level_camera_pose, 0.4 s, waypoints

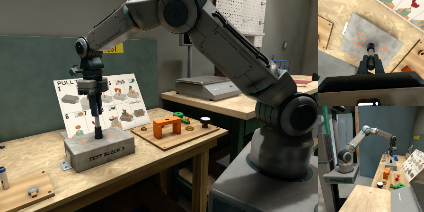R -231 197 680, 0 100 0, 32 0 95, 15. Base. Camera 355, -1 25 97, 100 2 0
R442549420500600500532500595015 B500500500

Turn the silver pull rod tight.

R442549420499600501532499595027
